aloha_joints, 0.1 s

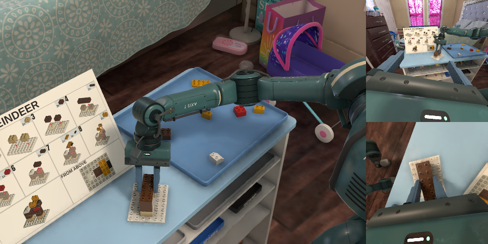R joints 67 28 -61 71 -101 88 -51, 568 -142 66, 1 30 -95, 100 -4 0, 30. L joints -34 50 48 130 129 -51 113, 361 292 266, 63 -78 -7, -77 -59 -24, 110. Torso joints 250. Base. Camera 482 741 1039, 0 -76 -65, -100 -1 2
[-0.589, 0.867, 0.837, 2.277, 2.249, -0.888, 1.975, 1.00, 1.171, 0.497, -1.062, 1.240, -1.768, 1.544, -0.898, 0.28, 0.250, 0.000, 0.000, 0.000]

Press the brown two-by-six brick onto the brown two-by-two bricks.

[-0.589, 0.867, 0.836, 2.277, 2.248, -0.888, 1.974, 1.00, 1.171, 0.497, -1.063, 1.240, -1.769, 1.544, -0.898, 0.38, 0.250, 0.000, 0.000, 0.000]
